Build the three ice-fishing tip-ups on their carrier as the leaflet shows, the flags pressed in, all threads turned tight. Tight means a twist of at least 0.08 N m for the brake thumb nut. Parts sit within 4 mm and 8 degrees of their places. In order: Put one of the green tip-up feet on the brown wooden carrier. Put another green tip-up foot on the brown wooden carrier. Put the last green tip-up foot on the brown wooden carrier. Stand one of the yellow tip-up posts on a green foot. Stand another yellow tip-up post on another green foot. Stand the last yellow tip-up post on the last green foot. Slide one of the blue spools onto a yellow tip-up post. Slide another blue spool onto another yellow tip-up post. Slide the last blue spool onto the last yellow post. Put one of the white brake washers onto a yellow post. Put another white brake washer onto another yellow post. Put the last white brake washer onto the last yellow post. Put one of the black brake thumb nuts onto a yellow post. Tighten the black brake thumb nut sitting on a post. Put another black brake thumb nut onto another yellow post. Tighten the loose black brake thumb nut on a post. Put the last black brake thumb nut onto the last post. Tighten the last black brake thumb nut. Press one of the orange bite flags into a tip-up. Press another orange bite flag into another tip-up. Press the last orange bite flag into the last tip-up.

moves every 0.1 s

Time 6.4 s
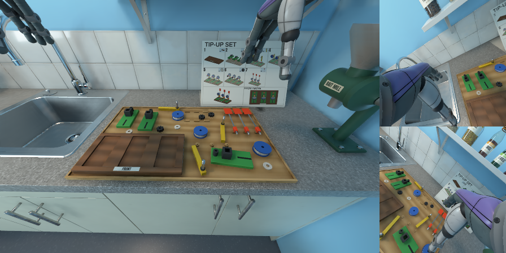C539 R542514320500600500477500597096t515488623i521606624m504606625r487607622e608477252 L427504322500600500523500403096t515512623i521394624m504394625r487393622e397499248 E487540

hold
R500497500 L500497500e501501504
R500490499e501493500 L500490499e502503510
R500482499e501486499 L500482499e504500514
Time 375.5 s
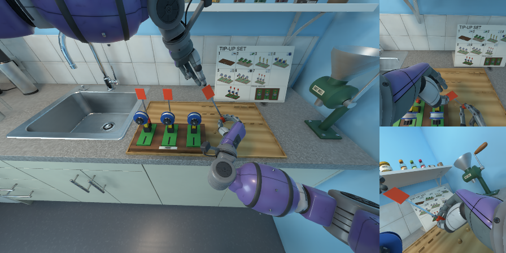C544 R538579344482526595586457527007t515536624i523557625m506558625r490543556e593581265 L515543352553584487523472407016t515469624i523438625m506437626r490460566e430498294 E502544

hold
L504504503499502500500
L508508505498504500500
L511515503498503500500
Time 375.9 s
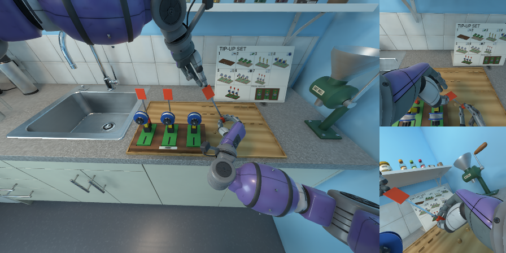C544 R538579344483526595586457527007t515536624i523557625m506558625r490543556e593581265 L516544353552584485520470407016t515469624i523438625m506437626r490460566e432499296 E502544

L513520499t500498500i500502500m500504500
L511517497t500495500i500505500m500506500
L507512497
L504506498t500496500i500505500m500506499
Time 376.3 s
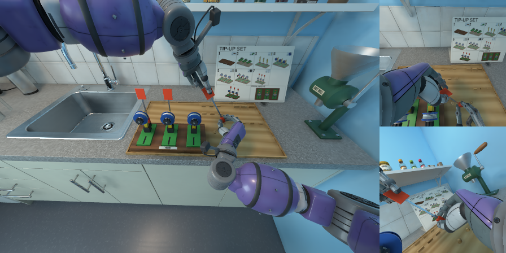C544 R538579344483526595586457527007t515536624i523557625m506558625r490543556e593581265 L521551352552584483520469407007t515465624i524442625m506442626r490460566e435502298 E502544

Lt500496500i500505500m500506500
L500500500t500496500i500505500m500505500
Lt500496500i500505500m500504500
Rt503519493 Lt501493498i499504499m500504498
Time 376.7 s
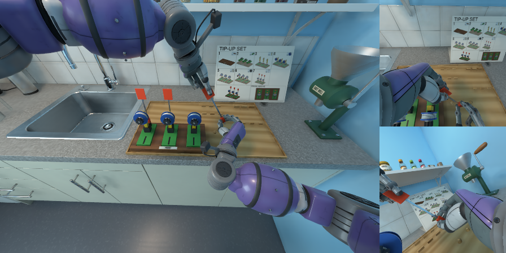C544 R538579344483526595586457527007t515536624i523557625m506558625r490543556e593581265 L521552352552584484520470407000t515462625i524447626m506447626r490460566e435502298 E502544

Lt503475489i497511495m499512493r500499498
Lt506461477i495518490m498519487r500500497
Lt507458473i495520488m497521486r500500497
Rt502514495i499492497m500492496 Lt506458473i494522488m496522485r500500497
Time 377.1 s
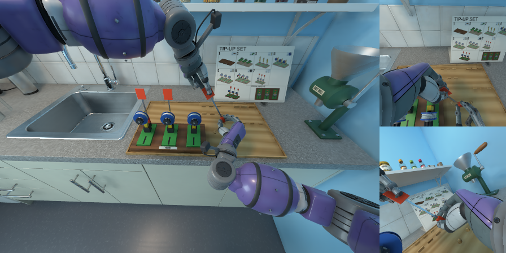C544 R538579344483526595586457527007t515536624i523557625m506558625r490543556e593581265 L521552352552584484520470407000t515459624i524449625m506449625r490460563e435502298 E502544

Rt501505499i500497499m500497499 Lr500500497
Rt500499500i500501500m500501500 Lt507459474r500500497
Rt500499500i499502500 Lr500499497
Rt500499500i499502500m500502500
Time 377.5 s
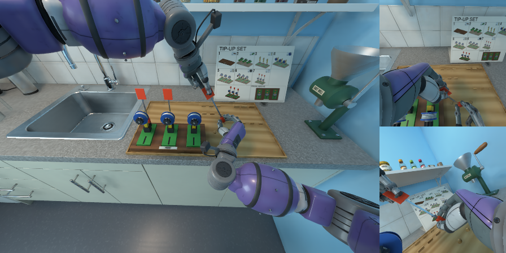C544 R538579344483526595586457527010t515534624i524559626m506559626r490543556e593581265 L521552352552584484520470407000t515459624i524449625m507449625r490459559e435502298 E502544

Rt500498500i500502500m500502500 Lm497522486r500499498
Rt500495500i500506500m500506500r500499502
Rt500495500r500499505 Lr500499498
Rt500497500i500504500r500497506
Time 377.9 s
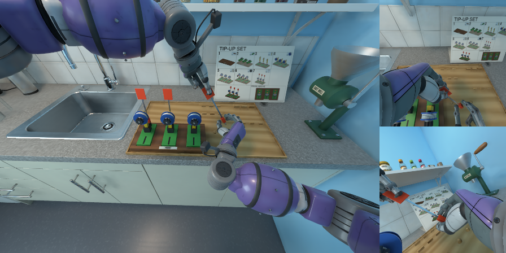C544 R538579344483526595586457527020t515529624i523564625m506564626r490542558e593581265 L521552352552584484520470407000t515459624i524449625m507449625r490458557e435502298 E502544

R501498495r500498506
R503497489499498498500r500499505
R504496486496493494500
R505495487492488490500r500500502 L500500500500500501500
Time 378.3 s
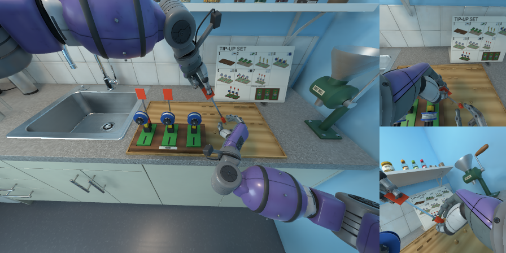C544 R539578341479529593583454532022t515528624i523565625m506566626r490540565e598579263 L521552352552584484520469407000t515459624i524449625m507449625r490458556e435502298 E502544

R507494491490485486500 L498499500503502505500
R509494494488482484500e538462489 L496497501506505509500
R510494497487482483500e537457489 L493495501508508513500
R511495500487481483500 L491495502511510517500
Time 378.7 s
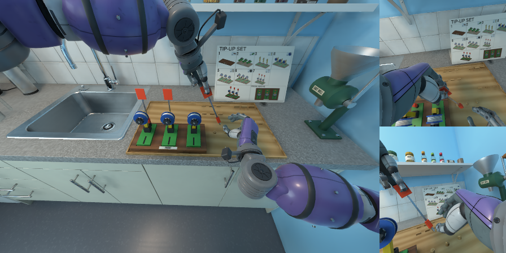C544 R542577337467550580560446559022t515528624i523565625m506566626r490540566e613565258 L519551352541590487516479404000t515459624i524449625m507449625r490458556e437500297 E502544

R511497503488481484500 L490495501512511520500
R512497504488481484500 L490495501512511520500
R512497504487482483500 L490496501512510519500e507485494
R512496505487482483500 L489498501511510517500e506486494
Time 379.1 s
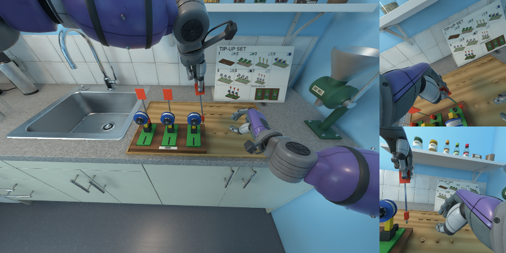C544 R546576338463572559527448581022t515528624i523565625m506566626r490540566e623549252 L513549353512599500503500400000t515459624i524449625m507449625r490458556e440493295 E502544

R510497504487482484500 L491502501507507512500
R510497504487481484500 L494504501504503506500
R510497504488481484500 L497504501502501502500
R510498504489483484500
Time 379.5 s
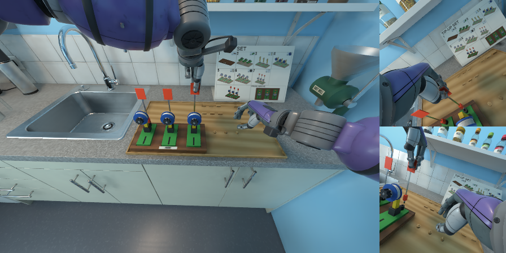C544 R551575339470589535492462592022t515528624i523565625m506566626r490540566e626538251 L510550354501600507496507400000t515459624i524449625m507449625r490458556e440491294 E502544

R509498503488483484500
R508498503487482484500
R508498503487481484500e493483518
R507499502488482484500
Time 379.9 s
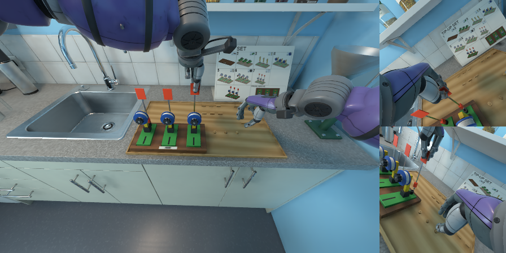C544 R556575339486598512462483591022t515528624i523565625m506566626r490540566e624531257 L510550354501600507496507400000t515459624i524449625m507449625r490458556e440491294 E502544

R506499501490485487500
R504500500493489490500
R503499500496494494500
hold
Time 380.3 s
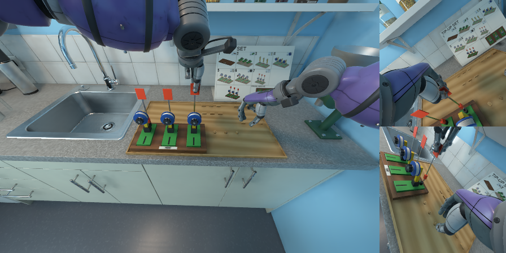C544 R558575339500600500446500584022t515528624i523565625m506566626r490540566e621528263 L510550354501600507496507400000t515459624i524449625m507449625r490458556e440491294 E502544

hold
hold
L500501499498500501500
L500502499496500501500
L501502499
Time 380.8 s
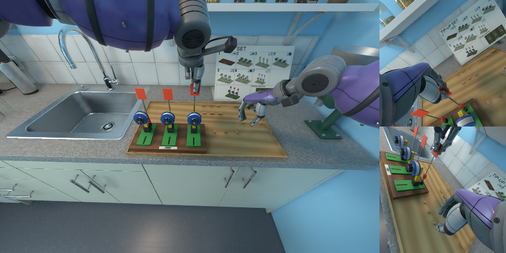C544 R558575339500600500446500584022t515528624i523565625m506566626r490540566e620528263 L510551354500600504496504400000t515459624i524449625m507449625r490458556e441492295 E502544

L500502500
L500502500
hold
hold
hold
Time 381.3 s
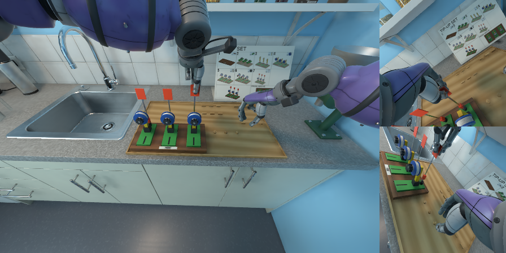C544 R558575339500600500446500584022t515528624i523565625m506566626r490540566e620528263 L510551354500600504496504400000t515459624i524449625m507449625r490458556e441492295 E502544

hold
L500501500
L501502501
L501503501i494521489m497523485r500499500
L500504500
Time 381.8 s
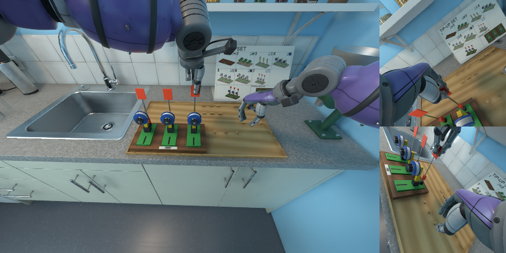C544 R558575339500600500446500584022t515528624i523565625m506566626r490540566e620528263 L510552354500600504496504400000t515459624i524449625m507449625r490457556e441492295 E502544

L500505500
L500505500
L500505500
L500505500
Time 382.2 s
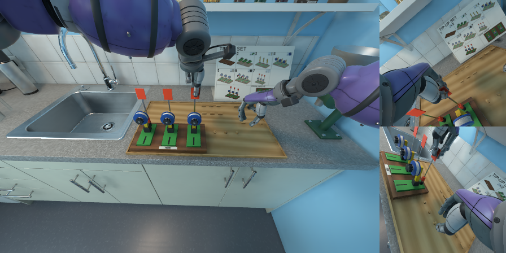C544 R558575339500600500446500584022t515528624i523565625m506566626r490540566e620528263 L510555354500600504496504400000t515459624i524449625m506449625r490457556e441493296 E502544

L500504500
L500504500
L500504500
hold
